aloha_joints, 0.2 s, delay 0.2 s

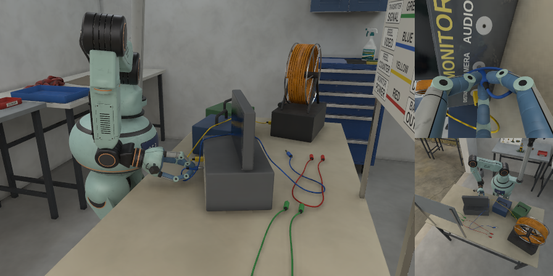R joints 68 62 132 92 81 7, 293 -185 47, 89 38 -26, -38 27 -88, 7, tips 0 -12 145, 11 6 145, -9 5 144. Torso joints 297. Base. Camera 605 -1088 493, -25 90 -34, 96 27 0
[1.189, 1.075, 2.310, 1.601, 1.408, 0.119, 0.05, 0.000, -0.012, 0.145, 0.011, 0.006, 0.145, -0.009, 0.005, 0.144, 0.297, 0.000, 0.000, 0.000]

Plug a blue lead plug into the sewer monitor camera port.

[1.153, 1.070, 2.308, 1.637, 1.416, 0.126, 0.15, 0.000, 0.011, 0.130, -0.019, -0.011, 0.121, 0.019, -0.011, 0.121, 0.297, 0.000, 0.000, 0.000]
